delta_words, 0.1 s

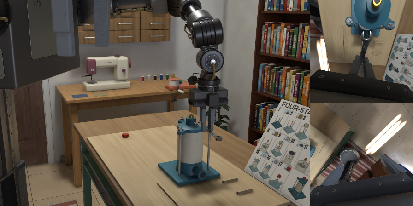R -94 42 478, 0 100 0, -22 0 -98, 110. L 163 347 1013, 1 100 0, 96 0 26, 13. Base. Camera 579, 0 26 97, 100 0 0

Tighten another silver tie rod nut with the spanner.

R down 1 near 1 tipaway 0 L left 31 down 8 near 11 ccw 3 close 2 B500500500
